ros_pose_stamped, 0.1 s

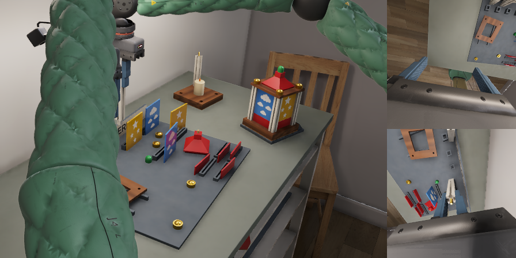R 914 3 234, 0 0 -100, 100 7 0, 18. L 687 362 340, 0 0 -100, 0 -100 0, 110. Base. Camera 216 852 709, 42 -77 -48, -85 -52 8
right_pose: {position: {x: 0.9136, y: 0.0033, z: 0.2340}, orientation: {x: -0.682, y: -0.732, z: 0.000, w: 0.000}}
right_gripper: {position: 0.0176}
left_pose: {position: {x: 0.6868, y: 0.3619, z: 0.3400}, orientation: {x: -1.000, y: 0.000, z: 0.001, w: 0.000}}
left_gripper: {position: 0.1100}
base: {forward: 0.0000, left: 0.0000, turn_left: 0.000}

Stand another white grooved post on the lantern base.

right_pose: {position: {x: 0.9115, y: -0.0508, z: 0.2444}, orientation: {x: -0.688, y: -0.726, z: 0.000, w: 0.001}}
right_gripper: {position: 0.0000}
left_pose: {position: {x: 0.6871, y: 0.3620, z: 0.3398}, orientation: {x: -1.000, y: 0.000, z: 0.001, w: 0.001}}
